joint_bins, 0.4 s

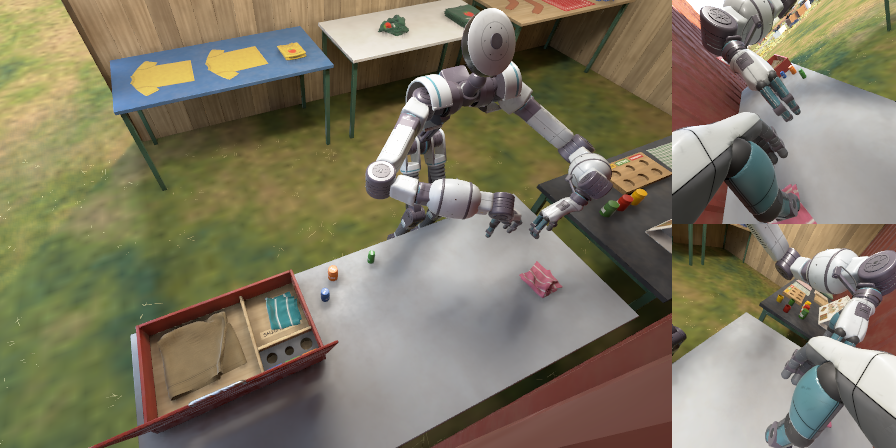R joints 103 54 -80 107 107 -65 -42, 641 -138 208, -1 -3 -100, -1 100 -3, 75, tips 21 10 153, 30 106 154, 6 106 154. L joints 83 35 -51 99 86 -77 -39, 709 35 207, 10 -3 -99, 0 100 -3, 60, tips 21 -18 153, 30 -98 154, 6 -98 155. Torso joints 469. Base. Camera 1196 -1108 1369, -57 24 -78, 38 92 0

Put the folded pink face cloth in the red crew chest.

127 125 128 123 128 128 125 152 128 130 128 128 126 128 127 126 127 129 126 128 122 129 128 125 124 129 127 128 128 129 128 128 129 128 128 128 128 128
